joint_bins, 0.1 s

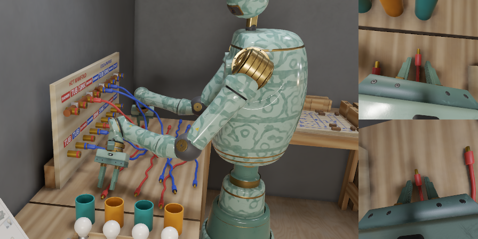R joints 31 -3 15 72 -5 -103 103, 511 -401 834, 7 -50 -86, -100 -10 -2, 32. L joints 35 10 -34 73 42 -131 152, 502 262 834, 7 51 -86, 99 -15 0, 35. Torso joints 393. Base. Camera 165 1324 1460, 9 -94 -32, -99 -11 6

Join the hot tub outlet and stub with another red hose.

128 129 128 125 128 131 128 75 129 130 126 125 127 135 124 82 128 128 128 128
